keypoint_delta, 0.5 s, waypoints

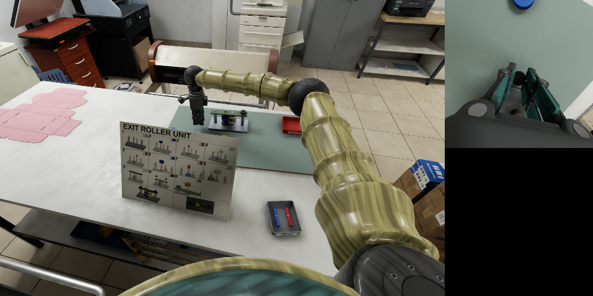R -118 661 838, 0 100 0, 4 0 100, 22. Base. Head -24 46. Camera 728, 0 72 70, 100 0 0

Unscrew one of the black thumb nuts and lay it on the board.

R501533499499499523501499479 B500500500 E500500
